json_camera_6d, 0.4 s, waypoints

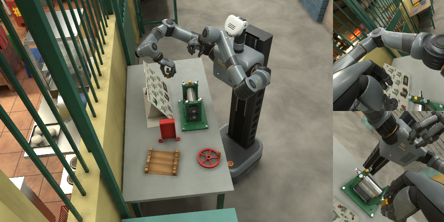R 8 -221 1794, 0 77 64, 99 -9 11, 12, tips 17 32 123, 25 62 125, 6 59 124, -14 43 56. L 177 -344 1758, 3 66 75, 71 51 -48, 30, tips 17 -23 123, 26 -70 125, 6 -70 125, -13 -40 66. Base. Camera 1547, -9 -68 -73
{"right": {"position": [0.008, -0.221, 1.794], "rotation": [-0.145, -0.632, 0.761, 0.989, -0.091, 0.112], "gripper": 0.012, "thumb": [0.017, 0.032, 0.123], "index": [0.025, 0.062, 0.125], "middle": [0.006, 0.059, 0.124], "ring": [-0.014, 0.043, 0.056]}, "left": {"position": [0.177, -0.344, 1.758], "rotation": [0.701, -0.554, 0.450, 0.713, 0.513, -0.478], "gripper": 0.030, "thumb": [0.017, -0.023, 0.123], "index": [0.026, -0.070, 0.125], "middle": [0.006, -0.070, 0.125], "ring": [-0.013, -0.040, 0.066]}, "base": [0.000, 0.000, 0.000]}

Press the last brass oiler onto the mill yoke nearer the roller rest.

{"right": {"position": [0.108, -0.142, 1.807], "rotation": [-0.553, -0.519, 0.651, 0.832, -0.390, 0.395], "gripper": 0.000, "thumb": [0.018, 0.043, 0.120], "index": [0.025, 0.056, 0.123], "middle": [0.006, 0.053, 0.122], "ring": [-0.013, 0.042, 0.057]}, "left": {"position": [0.177, -0.344, 1.758], "rotation": [0.701, -0.554, 0.450, 0.713, 0.513, -0.478], "gripper": 0.030, "thumb": [0.018, -0.023, 0.124], "index": [0.026, -0.070, 0.125], "middle": [0.006, -0.071, 0.125], "ring": [-0.013, -0.041, 0.067]}, "base": [0.000, 0.000, 0.000]}
